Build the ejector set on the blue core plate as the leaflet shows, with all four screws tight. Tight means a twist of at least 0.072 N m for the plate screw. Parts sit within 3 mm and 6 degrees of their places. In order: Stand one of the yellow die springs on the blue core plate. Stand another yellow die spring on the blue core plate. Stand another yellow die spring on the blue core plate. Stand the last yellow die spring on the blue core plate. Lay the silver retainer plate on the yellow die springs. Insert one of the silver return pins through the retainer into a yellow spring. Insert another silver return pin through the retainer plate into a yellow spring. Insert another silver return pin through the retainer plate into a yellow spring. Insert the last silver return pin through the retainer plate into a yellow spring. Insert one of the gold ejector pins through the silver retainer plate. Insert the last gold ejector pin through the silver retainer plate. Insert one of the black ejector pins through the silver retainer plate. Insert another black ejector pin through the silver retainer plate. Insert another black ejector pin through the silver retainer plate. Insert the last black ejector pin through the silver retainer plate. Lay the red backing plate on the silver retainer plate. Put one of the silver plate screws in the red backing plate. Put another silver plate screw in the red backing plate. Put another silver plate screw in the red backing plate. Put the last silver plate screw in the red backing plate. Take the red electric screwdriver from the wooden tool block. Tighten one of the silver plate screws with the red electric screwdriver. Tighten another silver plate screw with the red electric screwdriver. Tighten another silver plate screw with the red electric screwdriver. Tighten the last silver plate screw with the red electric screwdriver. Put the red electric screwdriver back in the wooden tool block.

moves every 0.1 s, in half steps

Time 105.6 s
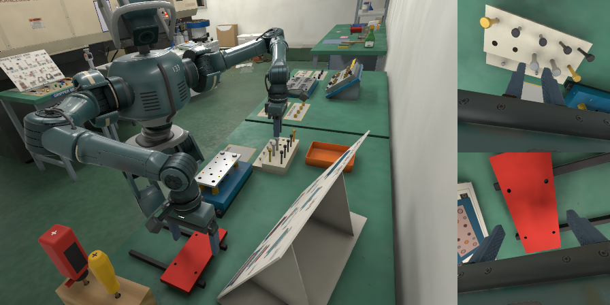C531 R472629356500600500410500544100e402555376 L540616466500600501464501407027e546545539

L499510499
hold
hold
hold
L500508500
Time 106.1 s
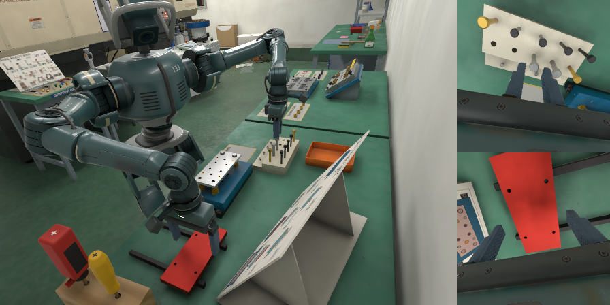C531 R472629356500600500410500544100e402555376 L539617466500600501464501407027e546546539

L499516499
L499520499
L500518500
L500510500
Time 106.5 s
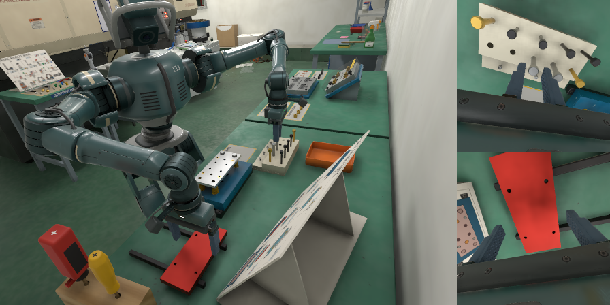C531 R472629356500600500410500544100e402555376 L539621466500600501464501407027e547547538

hold
L500500500
L500500500500498500481
hold
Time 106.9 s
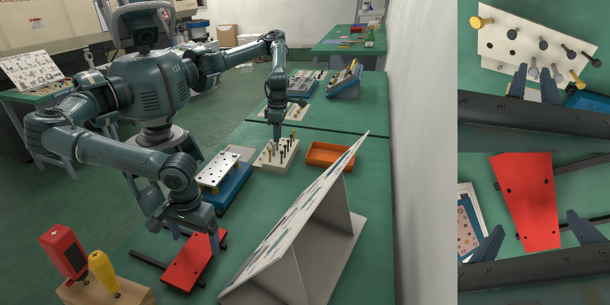C531 R472629356500600500410500544100e402555376 L539621466500600501464501407017e547547538

L500500500500500500500
hold
L500496500
L500480500
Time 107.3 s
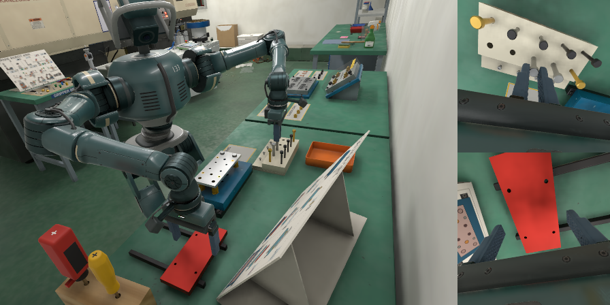C531 R472629356500600500410500544100e402555376 L539620466500600501464501407015e547547538

L500458500
L500434500
L499414499
L490404490e489460497
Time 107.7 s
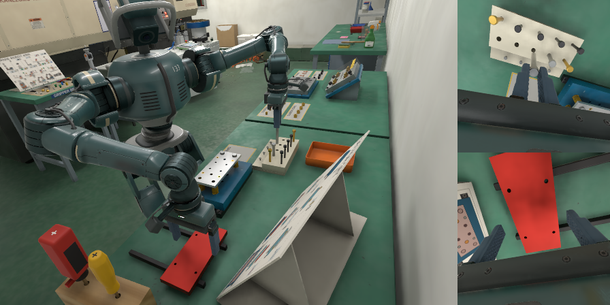C531 R472629356500600500410500544100e402555376 L539604465500600501464501407015e546543540

L477408478e488452478
L458428457
L443452438
L433478428
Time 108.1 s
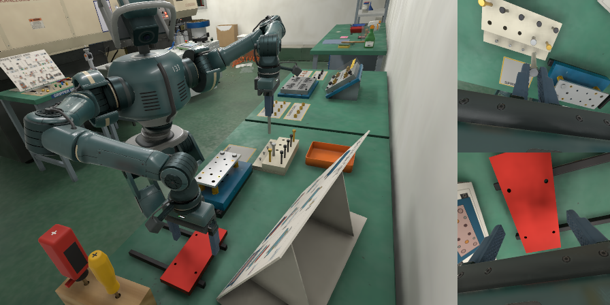C531 R472629356500600500410500544100e402555376 L529590454500600501464501407015e543533530

L429494424
L428500422e478474409
L428502422e471476410
L429502424
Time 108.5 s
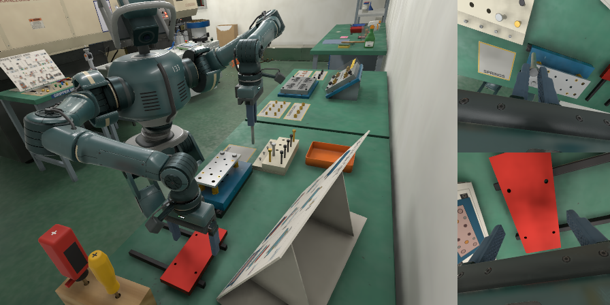C531 R472629356500600500410500544100e402555376 L513590437500600502464501407015e539527510

L429500424
L429500424
L429502424
L428502422
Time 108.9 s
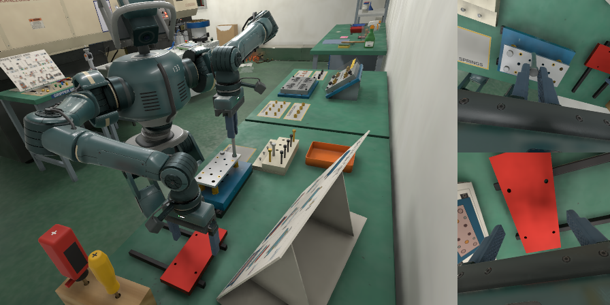C531 R472629356500600500410500544100e402555376 L497590420500600502464501407015e529526490

L431502422
L436506431
L447510443
L467520465499500499500
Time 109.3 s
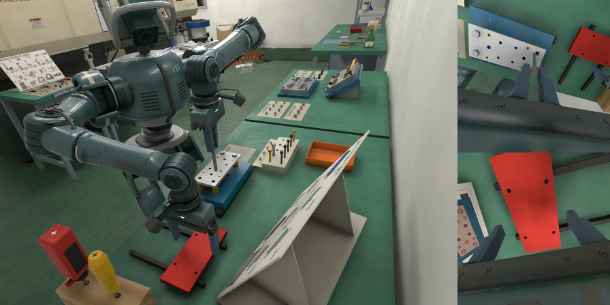C531 R472629356500600500410500544100e402555376 L483592406500600501464501407015e517529474

L488530484
L497530494
L501526499
L501514501
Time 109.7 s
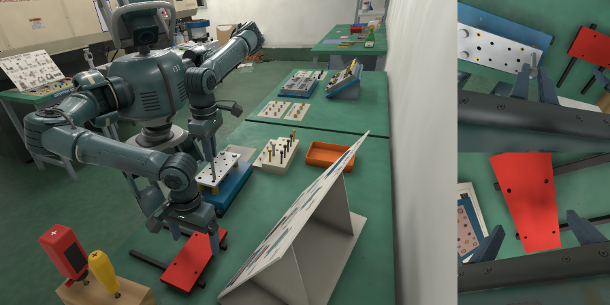C531 R472629356500600500410500544100e402555376 L482599404500600501464501407015e516531471

hold
hold
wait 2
L496504501499500501500
L491508503
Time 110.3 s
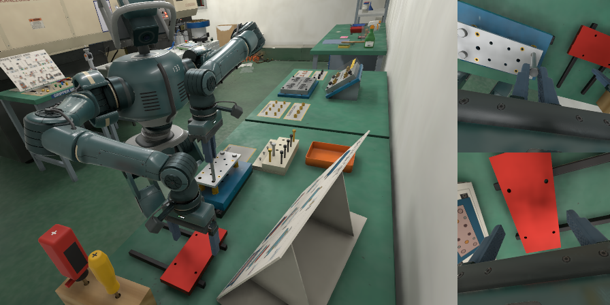C531 R472629356500600500410500544100e402555376 L482599405500600500464500407015e516532471

L494510503
L499510501501500501500
L500510500
L501508499
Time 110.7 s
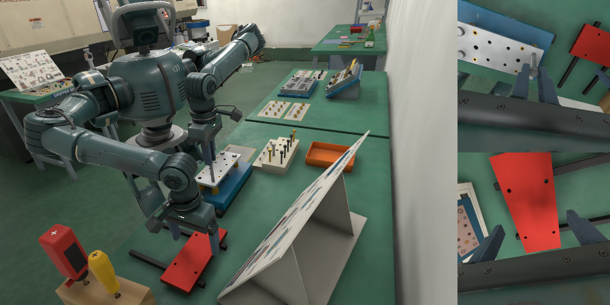C531 R472629356500600500410500544100e402555376 L481601405499600501464500407015e516533471

L503506500
L503510500
L500520500
L500532500
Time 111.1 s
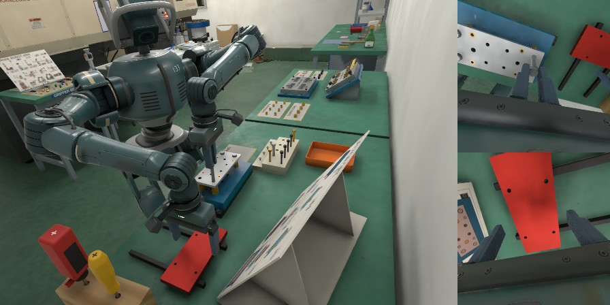C531 R472629356500600500410500544100e402555376 L482605405499600501464500407015e517534470

L500540500e499510493
L500542500
L500542500
L499540501
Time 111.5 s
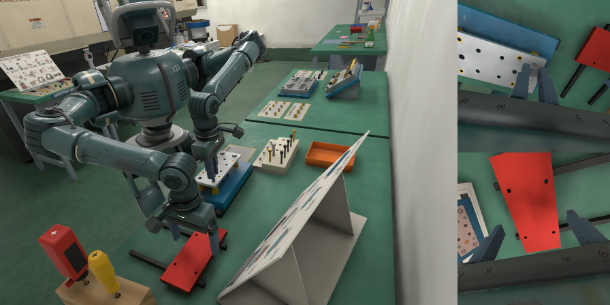C531 R472629356500600500410500544100e402555376 L482615405499600501464500407015e517537469

L500530500
L500522500
hold
L500502500
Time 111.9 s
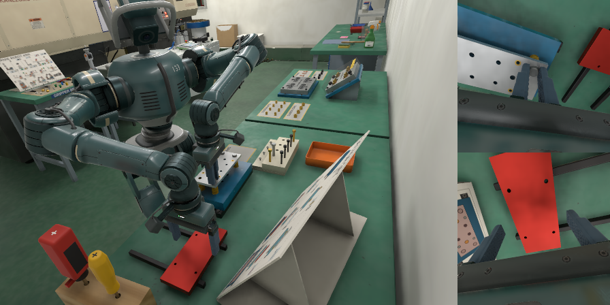C531 R472629356500600500410500544100e402555376 L482618405499600501464500407015e517540468

hold
hold
L500502500500500500510
L500502500500500500507
hold
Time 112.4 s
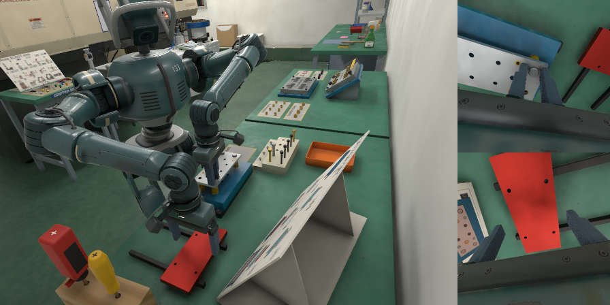C531 R472629356500600500410500544100e402555376 L482618405499600501464500407022e517540468

hold
L500490500
L500472500
L508462509
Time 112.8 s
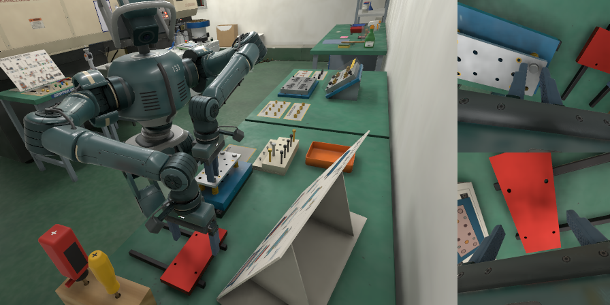C531 R472629356500600500410500544100e402555376 L482615405499600500464500407022e517538468

L525464524
L542472540500500500505
L559488557
L568498568
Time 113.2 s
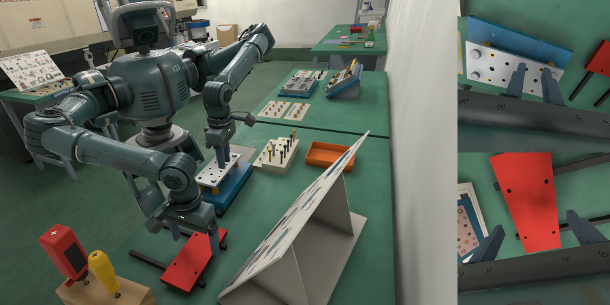C531 R472629356500600500410500544100e402555376 L493610416499600500464500407027e525534478

L570500569
L571500568
L571502568
L571502568
